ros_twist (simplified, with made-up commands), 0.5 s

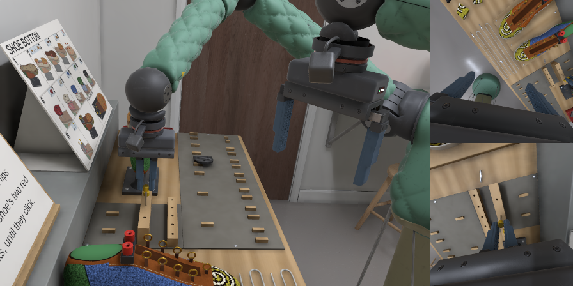R 754 -490 102, 0 0 -100, 75 -66 0, 13. L 769 -116 318, 0 0 -100, 0 -100 0, 110. Camera 1215 81 524, -70 -59 -40, -67 73 10

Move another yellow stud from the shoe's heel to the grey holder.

right_twist: {linear: {x: -0.001, y: -0.001, z: -0.013}, angular: {x: 0.00, y: 0.00, z: 0.00}}
right_gripper: {position: 0.000}
left_twist: {linear: {x: 0.000, y: 0.000, z: 0.000}, angular: {x: 0.00, y: 0.00, z: 0.00}}
left_gripper: {position: 0.110}
